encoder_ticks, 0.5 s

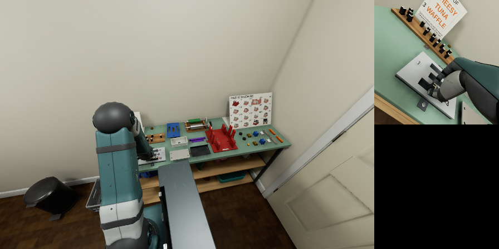R joints 95 35 130 -22 -1, 36 -465 37, -1 0 -100, -7 -100 0, 5, tips 15 33 124, 16 61 125, 7 44 70. Torso joints 637. Base. Head -105 41. Camera -82 92 797, -20 -73 -66, -97 26 0
3126,2444,3529,1800,2038,5,15,33,124,16,61,125,7,44,70,637,0,0,2048,852,2518

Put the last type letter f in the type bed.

3129,2449,3530,1791,2036,4,15,33,124,15,61,125,7,44,70,637,0,0,2048,852,2518
